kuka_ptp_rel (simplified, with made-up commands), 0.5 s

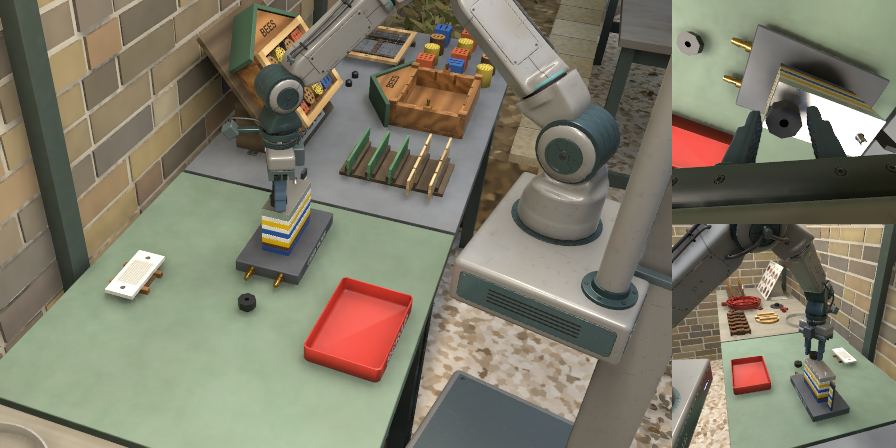R joints 7 45 47 102 -41 52 -161, 522 231 154, 0 0 -100, 64 -77 0, 44. Torso joints 570. Base. Camera -134 1168 944, 40 -70 -60, -85 -52 5

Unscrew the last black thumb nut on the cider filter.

PTP_REL {A1 -9.38, A2 -5.20, A3 -14.25, A4 0.23, A5 12.75, A6 -5.08, A7 52.92}
